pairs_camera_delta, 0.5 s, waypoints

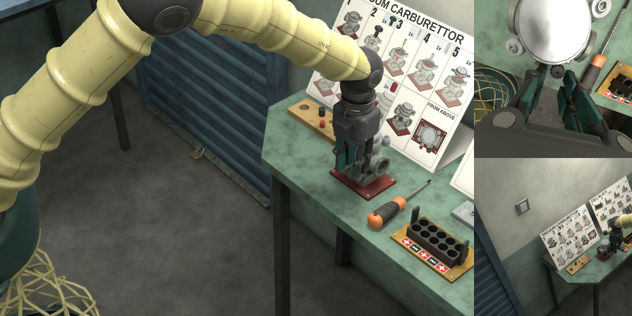R 240 12 1430, 5 76 65, 69 44 -58, 28. Camera 1051, -5 -76 -65

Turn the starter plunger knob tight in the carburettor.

position x=+16 y=+3 z=-5 rotation rx=-2.2 ry=-38.3 rz=-32.2 grip=-27
